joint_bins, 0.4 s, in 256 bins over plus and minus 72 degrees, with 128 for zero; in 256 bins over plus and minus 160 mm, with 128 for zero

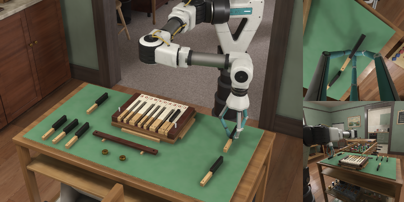R joints 88 37 -90 111 86 -90 14, 550 -104 49, -1 -2 -100, 50 87 -3, 7, tips 0 -14 199, 5 6 197, -5 6 197. Torso joints 341. Base. Camera 1845 -456 1072, -84 2 -54, 4 100 -3

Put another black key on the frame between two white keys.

136 143 133 140 139 121 125 0 128 128 128 129 128 128 128 128 128 127 128 128 128
